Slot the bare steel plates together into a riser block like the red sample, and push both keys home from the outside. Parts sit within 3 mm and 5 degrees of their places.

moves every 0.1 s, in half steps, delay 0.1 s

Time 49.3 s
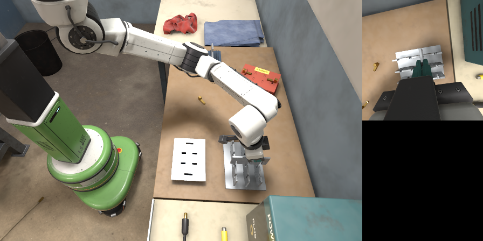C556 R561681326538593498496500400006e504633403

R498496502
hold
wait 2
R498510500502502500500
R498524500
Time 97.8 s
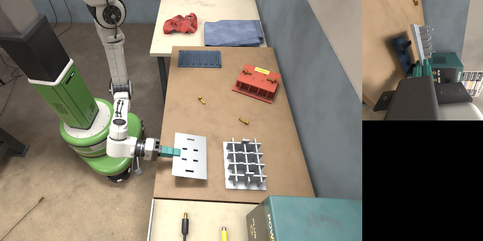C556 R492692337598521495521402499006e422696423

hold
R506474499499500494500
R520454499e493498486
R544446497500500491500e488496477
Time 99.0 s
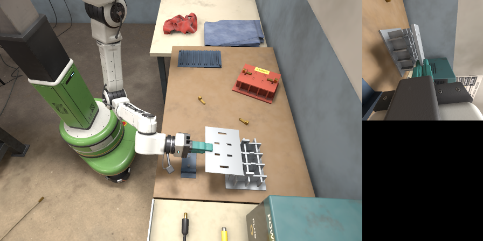C556 R524677334599512495512401499006e418691406

R582484493499500489500e525480448
R573496493499500489500e526482459
R558508494499500489500e525486471
R531518495e516494487
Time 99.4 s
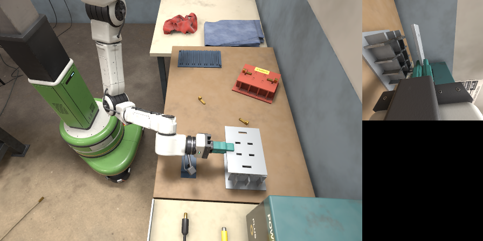C556 R541675333600507495507400500006e422687395

R509522495e507502501
R497512495
hold
R497494499
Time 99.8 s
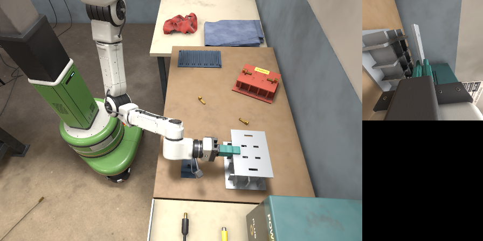C556 R546680332600506495506400500006e424686394

hold
hold
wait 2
R499490503
hold
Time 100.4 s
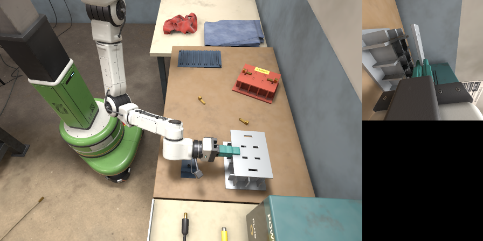C556 R545680332600506495506400500006e424686394

hold
hold
R498508501500502496500
R498522501
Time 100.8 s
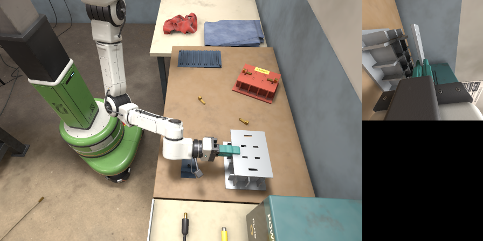C556 R545680332600506495506400500006e424686394

R499524503
R499516503
R499508503
R500506500
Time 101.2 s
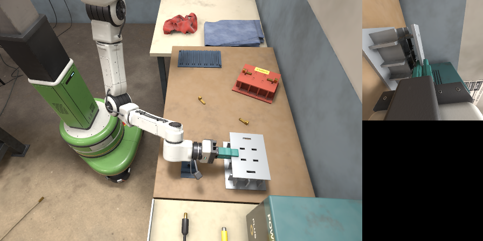C556 R545686333600506494506400500006e424687395

R500504500
R499504503501500497500
R498502501500500500500
R500502500499500503500
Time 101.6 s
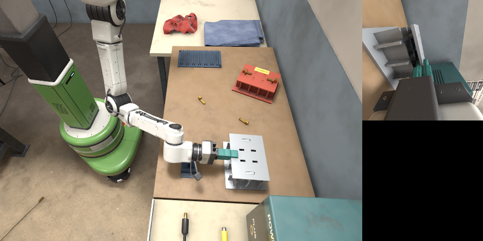C556 R545688333600507494507400499006e424687395

R500500500499500503500
R501500502501500502500
R501496502500502500500
hold
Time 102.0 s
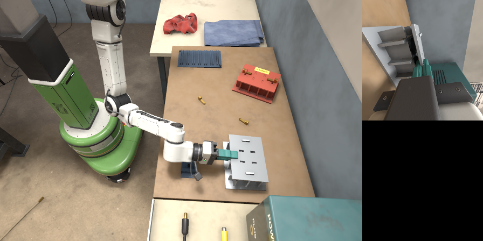C556 R545689332599512495512401499006e424687394

hold
R500494500
hold
R500498500501500502510
R500498500501500502507
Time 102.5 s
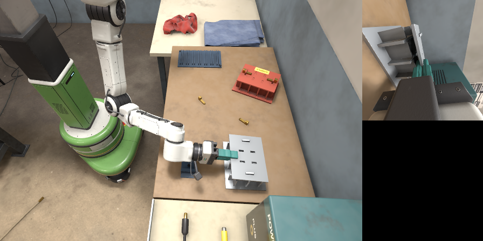C556 R545689332599513494513401499006e424687395

hold
hold
hold
R500500500500500500500
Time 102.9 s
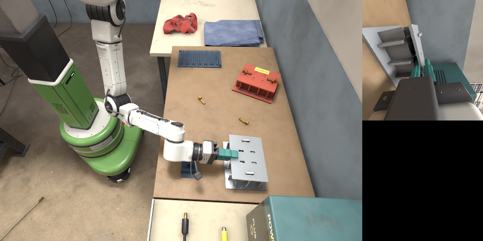C556 R545689332599513494513401499014e424687394

R498498501
R495496503
R490494503
R485494501
R485494501
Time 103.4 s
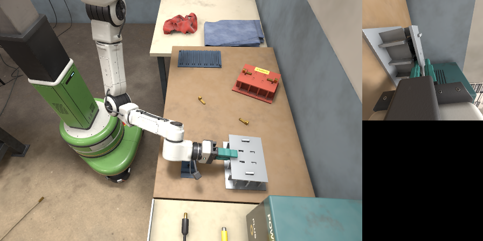C556 R544689333599513494513401499014e424687395

R489494501
R494496501
hold
R496496500
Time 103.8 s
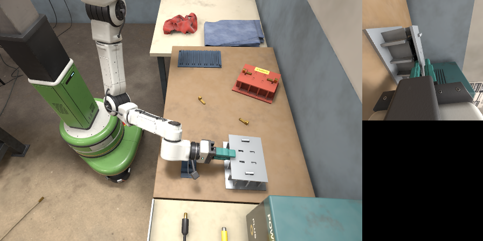C556 R543689333599513494513401499014e423687396

hold
hold
R498504501499500498507e505504504
R496512500e504504507
R496520502498498501500e503502505
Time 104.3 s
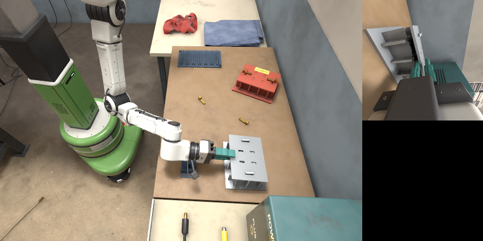C556 R542689333599513494513401499013e423688397

R496520500
R479512500
R465500503
R465482514499500503500
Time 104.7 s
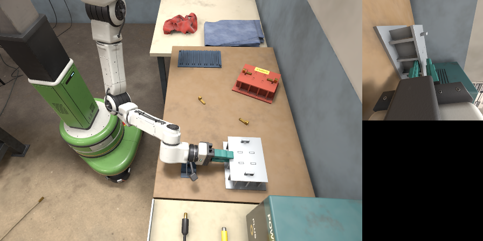C556 R540693333599513495513401500021e423688398

R472470533497498506507
R481478571491496516500e510526567
R490494605485494528500e535534601
R495502623483492532500e565534627
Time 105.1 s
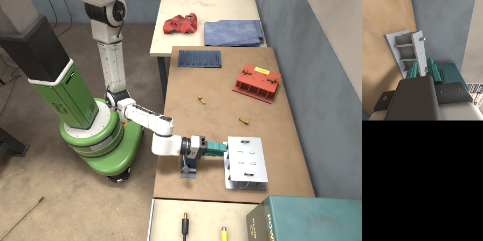C556 R534689341598518496519402504028e422692408

R494502621481492533500
R492506622481492533500e603504649
R492508626482492534500e590488645
R490512632483492536500e558480632
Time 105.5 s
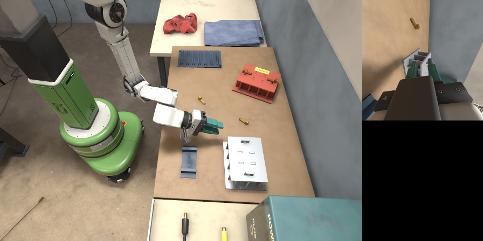C556 R533689365592539496540410518028e440697437

R489510630480492535500e530476617
R489510630480492535500
R489508630483492536500
R489508628483490536500
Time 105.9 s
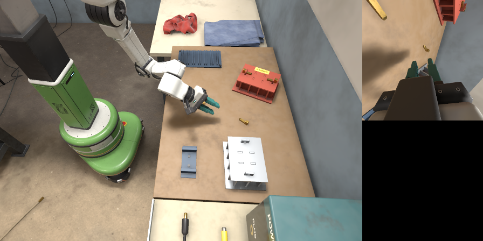C556 R530691392580560493559425531028e448692463

R489508628480490535500
R489508628480492535500
R489508630482492534500
R489506628482490534500
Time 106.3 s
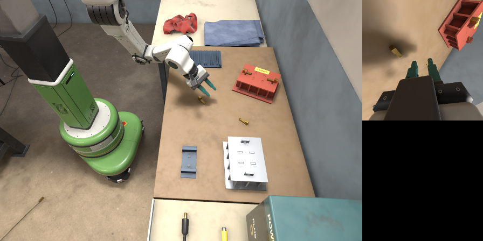C556 R528692418563577488573447543028e442686480

R488506626480490535500e472474546
R487504625480492535500e482462559
R487504625482492534500e487458561
R487502617483492532500e493462551
